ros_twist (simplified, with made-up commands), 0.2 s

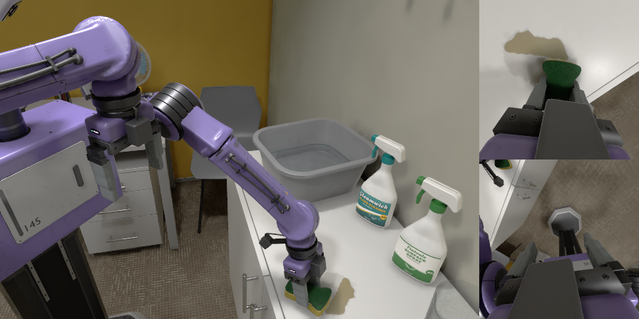R 356 35 378, 0 0 -100, 0 -100 0, 94. L 631 236 23, 23 -2 -97, -11 -99 -1, 47. Camera 755 -267 712, -44 71 -54, 85 52 0

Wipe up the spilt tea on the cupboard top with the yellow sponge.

right_twist: {linear: {x: 0.000, y: 0.000, z: 0.000}, angular: {x: 0.00, y: 0.00, z: 0.00}}
right_gripper: {position: 0.094}
left_twist: {linear: {x: 0.027, y: 0.083, z: -0.001}, angular: {x: 0.00, y: 0.00, z: 0.00}}
left_gripper: {position: 0.045}
